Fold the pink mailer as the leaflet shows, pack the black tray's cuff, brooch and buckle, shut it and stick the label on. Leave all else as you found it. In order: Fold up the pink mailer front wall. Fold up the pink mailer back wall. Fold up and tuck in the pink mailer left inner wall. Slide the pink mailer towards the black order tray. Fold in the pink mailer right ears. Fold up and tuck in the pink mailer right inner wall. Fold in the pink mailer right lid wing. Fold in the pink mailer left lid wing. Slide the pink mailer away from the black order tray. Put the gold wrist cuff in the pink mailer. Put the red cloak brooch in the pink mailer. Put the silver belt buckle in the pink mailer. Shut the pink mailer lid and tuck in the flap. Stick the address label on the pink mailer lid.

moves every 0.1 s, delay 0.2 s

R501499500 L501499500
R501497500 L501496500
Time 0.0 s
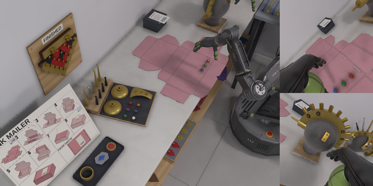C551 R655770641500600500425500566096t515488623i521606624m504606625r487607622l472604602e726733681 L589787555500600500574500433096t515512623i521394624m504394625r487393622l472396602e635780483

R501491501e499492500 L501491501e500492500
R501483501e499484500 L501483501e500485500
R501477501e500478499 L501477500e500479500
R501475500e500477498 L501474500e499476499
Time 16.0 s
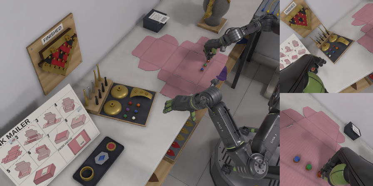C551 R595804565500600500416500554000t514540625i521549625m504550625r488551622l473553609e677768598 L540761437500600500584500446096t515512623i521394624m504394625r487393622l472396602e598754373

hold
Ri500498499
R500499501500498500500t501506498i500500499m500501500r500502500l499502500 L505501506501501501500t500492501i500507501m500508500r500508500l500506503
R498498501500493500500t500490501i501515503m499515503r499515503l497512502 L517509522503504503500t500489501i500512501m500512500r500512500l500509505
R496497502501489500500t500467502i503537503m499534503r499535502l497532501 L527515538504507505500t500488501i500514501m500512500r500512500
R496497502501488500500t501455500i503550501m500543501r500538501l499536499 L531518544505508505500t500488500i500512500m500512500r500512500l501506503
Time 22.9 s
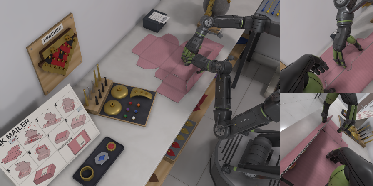C551 R573810570492600505443500418091t515495624i521600626m503601625r488599622l472599605e662765591 L570795537472591530561541433049t515484624i521420625m504420625r488419622l473417609e598804442

Rt500522502i499489502m499492501
Rt500519501i499490502 L495508501500499501500t500497501
Rt501520501i500489501m499492501 Lt500498501
Rt501514500
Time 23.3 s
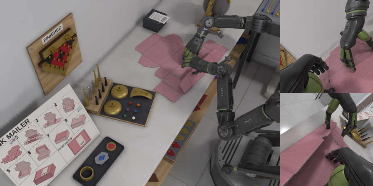C551 R574810570493600505444500417087t515499625i521599626m505602625r488599622l472599605e662765591 L566797537463588531567548443049t514484624i521420625m504420625r488419622l473417609e602806443

Rt501504500i500494500 Lt500497500i500502500m500502500r500502500l500503500
Rt501497500i500497500m500499500 L495503500500501500500t500495500m500501500r500503500
Rt501494500i500498500m500501500 L495495497501502499500t501488499i500506500m500503500r500503500l500503500
Rt500492499i500499500 L500491494502505496500t501480497i500510499m500504500r500502500
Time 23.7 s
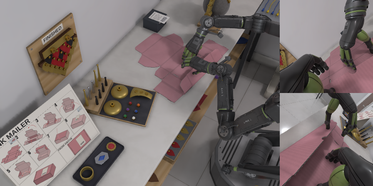C551 R574810569493600506444501417072t514509626i521596626m504596626r488599622l472599605e661765591 L566797537463587531567548444049t515484624i521420625m504420625r488419622l473417609e602806443

Rt500491499i499501500 L509492492504508493500t501474494i500513498m500507499r500503500l500503500
Rt500491499i499501500m500502500 L515497491505510490500t500504500i500499500m500503500
L517501491505512489500t499509502i500498501l500503500
Rt500496500i499500500 L517504492505513488500t499516503m500501501r500504500l500503500
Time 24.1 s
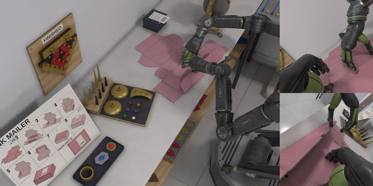C551 R573810570493600505444501417079t515503625i522597626m504597625r488599622l472599605e662765591 L567794535471589536566546440027t516469623i521430625m504425625r488423622l473421609e600805440

Ri499500500 L516507493505513487500i500502500r500503500l500503500
Rt500497499 L514508494506513487500t500502500i500503500m500504500r500505500l500505500e498496475
L511508496506513488500t501494500m500500499r500506500l500506500
Rt500499500 L508506496504509491500t501486498i500506499m500501499
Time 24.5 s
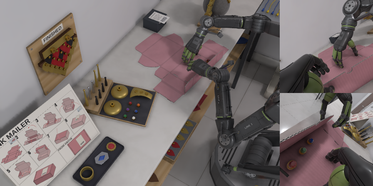C551 R574810570493600505444500417084t515498625i522597626m504598625r488599622l472599605e662765591 L577796531498588547561538431038t515481624i521429625m504427625r488427622l473425609e600805427

L505503496t502479495i500509498m500502499
L503501497t502481494i500509497m500504499
L502501498t502482494i500508498m500504499
Rt500502500i499499500 L501501498t501491497i500503499
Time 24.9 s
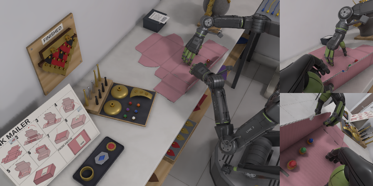C551 R574810570493600505444500417086t515497625i522597626m504598625r488599622l472599605e662765591 L580798530512586550557535426024t515471623i521435625m504429624r488432622l472430609e600804423

Rt501505500i499498500m500499500 L501501498t500493498i500502500
L501501498t500499500i499500500
Rt500503500 L501501498t499502501i500499500m500499501
Rt500502501i499498501 L501501497t500496499i500506499m500505500r500506500l500506500
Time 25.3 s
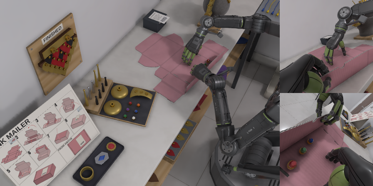C551 R574810570493600505444500417086t515497625i522598625m504598625r488599622l472599605e662765591 L581799529512586550557536426006t517457619i521441623m504432623r488433622l472430609e601805422

Rt500501500i499499500m500499500 L501501497t500494499
L501501498t500493498m500506499
Rt500499499 L501501498t500492497i499506498m500504499r500503500l500503500
Rm500500501 L501501499t500492497i499507498m500503500r500503500l500503500
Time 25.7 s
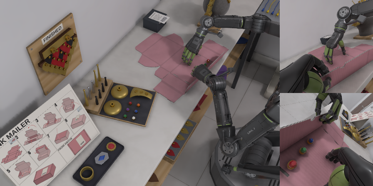C551 R574810570493600505444500417085t515498625i522598625m504598625r488599622l472599605e662765591 L582799528512586550557536426003t517457620i521442623m504436624r488437622l472435609e602805420

Ri499500501 Li499508498
Lt500492497m500502500r500502500l500502500
Lt500490496i500510497m500502500
Lt501487494i500511496m500502499r500501500l500501500
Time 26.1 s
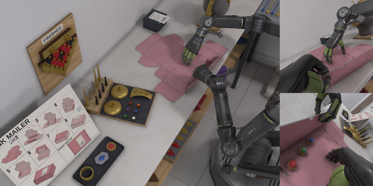C551 R574810570493600505444500417086t514497624i522598625m504598625r488599622l472599605e662765591 L583799527511586550557536426000t517456620i520442624m504440623r488441622l472438609e602805420

Lt501486494
Lt501485493i500513495m500503499r500502500l500503500
Lt501485494r500502500l500502500
Ll500502500
R500508500 Li499514495m500502500r500502500
R500506500t501499501e498495499 L500502501t500484493i498515495l500501500e502498499
R500502500t500498500e498491499 Ll500501500e504495498
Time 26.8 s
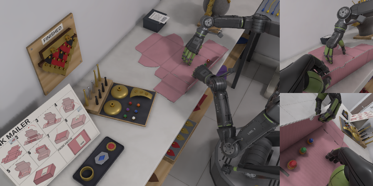C551 R574810570493600504444499417086t515497624i522598626m504598625r488599622l472599605e662765591 L583799527511586550558536426000t517455621i522442624m504443622r488443622l472442609e602805420

R500497500i499501499m500501500e499490499 Le506492497
R501492500e499488499 Lt501483492i500517493m500503499r500501500l500502500e506491496
R501486500e499484500 L500503500e507489495
R501482500e499482500 Le508487494
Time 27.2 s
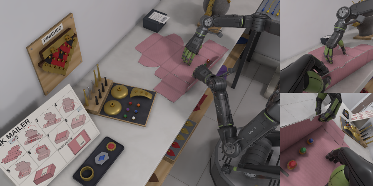C551 R574810570494600506444501417088t515495624i521598626m504598626r488599622l472599605e662763591 L582799527512585551558536427000t517455621i520442625m504443623r488445622l472443609e603803419

R501480500e500481500 Le509485494
R501479500e500480500 L502503500e509484495
R501479500e500480500 Le509483495
R501478500e499479500 Le509482496
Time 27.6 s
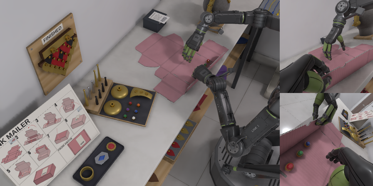C551 R574803570495600507444503417089t515495624i520598625m504599625r488599622l472599605e662755591 L582799527512585551558536427000t518455621i523442625m504444623r488446622l472444609e606797417

R501478500e499479500 Le508482496
R500479500e499480500 Le507482497
R501479499e499480499 L501503500e507482497
R501480499e500480499 Le507482498
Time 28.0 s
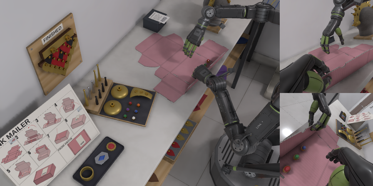C551 R574793570495600507444503417089t515495624i520598625m504599625r488599622l472599605e662746591 L582799527512585551558536427000t518455621i523442625m504444623r488446622l472444609e610789415

R501482500e500482500 Le505484499
R501485500e499485500 Le504486499
R501486500e499487500 Le503488499
R500488500e499490500 L502502500t498483492i497518493m501502500r500501500e502490500
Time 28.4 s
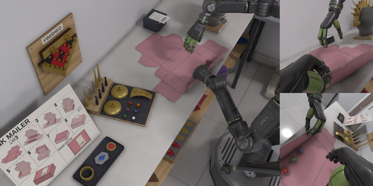C551 R574785570495600507444503417089t515495624i520598625m504599625r488599622l472599605e662737591 L582799527512585551558536427000t519455621i523442625m504444623r488446622l472444609e613781414

R501491500e499493500 Le501494500
R501494499e500495500
hold
hold
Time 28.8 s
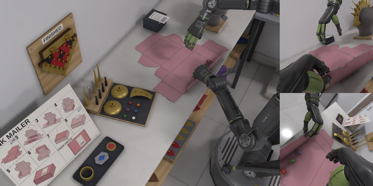C551 R574781570495600507444503417089t515495624i520598625m504599625r488599622l472599605e662733591 L582799527512585551558536427000t518455621i523442625m505444624r488446622l472444609e614777413

hold
L501502500
hold
R501499502 L504502498499500500500
R503497506 L517503492499498500500
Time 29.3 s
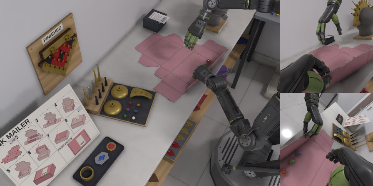C551 R574780570495600507444503417089t515495624i520598625m504599625r488599622l472599605e662732591 L582799527512585551558536427000t518455621i523442625m505444624r488447622l472444609e614777413

R504494511 L529503486499496500500
R505493513 L536500483500496500500t499481491r500504498
R506493514 L536499482500496500500
R505494513 L534500482500495500500
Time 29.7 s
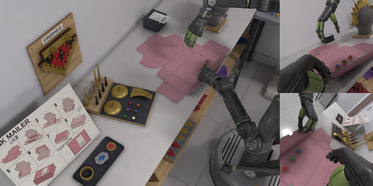C551 R574779574495600507444503417089t515495624i520598625m504599625r488599622l472599605e663732592 L590800523510586551561535429000t517457622i523444625m505444624r487445622l472444609e621779410

R504494512 L533500482499495500500
R502496507 L534500482499496500500t500479490m500501500
L534500483500496500500
L534500483500495500500
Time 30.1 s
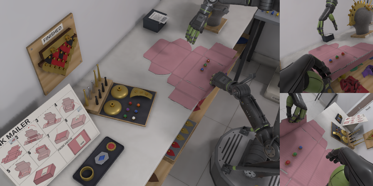C551 R576777579495600507444503418089t515495624i520598625m504599625r488599622l472599605e664730593 L604799516506586551566535434000t517457622i523444625m505444624r487446622l472444609e640780404

L531500484499496500500
R501499499 L519500490
hold
L500500500500500500500
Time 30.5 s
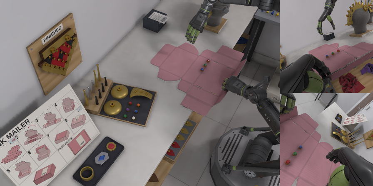C551 R576777579495600507444503417089t515495624i520598625m504599625r488599622l472599605e664730593 L618799509502586551570535438000t517457622i523444625m505444624r487446622l472444609e660776399

Lm500502499r501502499
hold
hold
hold
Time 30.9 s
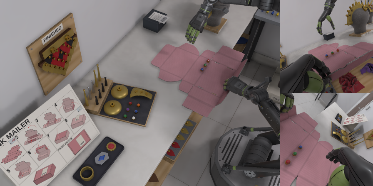C551 R576777579495600507444503417089t515495624i520598625m504599625r488599622l472599605e664730593 L618800509502586551570535438000t517457622i523444625m505444624r488446622l472444609e662775398

L502499499
R501498499 L503499499
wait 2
R501499499 Lt501479489i497517492r500501500
hold
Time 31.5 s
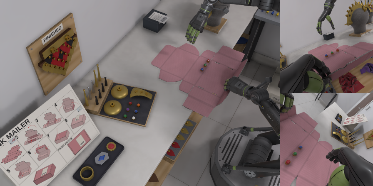C551 R576777579495600507444503417089t515495624i520598625m504599625r488599622l472599605e664730593 L618799509502586551570535438000t517457622i523444625m505444624r488446622l472444609e663775398

L503500498501500501500
L508502496502500503500
L507496497i500516493
L500482501499500499500
L491469506497500495500
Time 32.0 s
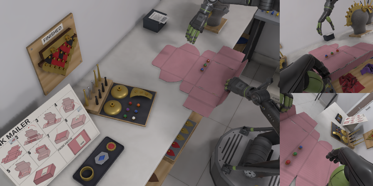C551 R576777579495600507444503417089t515495624i520598625m504599625r488599622l472599605e664730593 L620800508500585553569538439000t516457622i519444625m505444624r487445622l472444609e665774397

L484462510495500492500
L478460514493500488500
L473460517491500485500r500503499
L470463520489500482500
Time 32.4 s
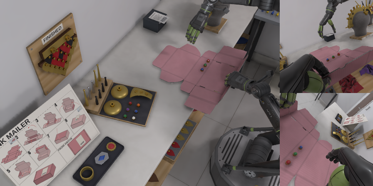C551 R576777579495600507444503417089t515495624i520598625m504599625r488599622l472599605e664730593 L617789510505587549572531438000t516456621i519443625m505444624r487446622l472444609e659779404

L468466522488500481500e426501578
L465469523488500481500i501518492r500499500e416484563
L462474524489500482500e417472545
L459481525489500482500e425464531
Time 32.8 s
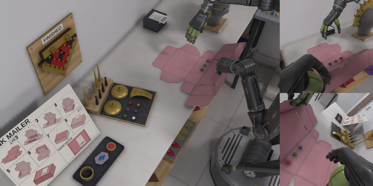C551 R576777579495600507444503417089t515495624i520598625m504599625r488599622l472599605e664730593 L605774518528589535576502435000t516455621i519442625m505444624r487448621l472444609e632785434

L460486525489500482500t502482491r500501499e437460522
L462491524490500484500e448459517
L465496522492499485500e459462514
L469500518493499487500e470466513
